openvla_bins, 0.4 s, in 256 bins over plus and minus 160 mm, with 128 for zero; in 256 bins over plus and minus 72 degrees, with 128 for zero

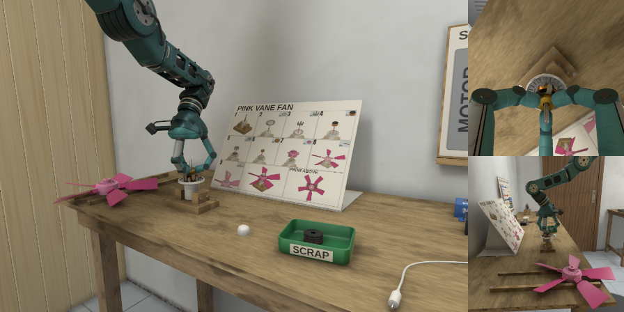R -113 45 770, 4 99 16, 39 -16 91, 19, tips 0 -17 134, 15 9 135, -16 9 136. Base. Camera 1035, -3 -99 -16

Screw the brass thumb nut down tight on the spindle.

128 128 127 131 218 143 8 128 128 128 128 128 128 128 128 128 128 128 128
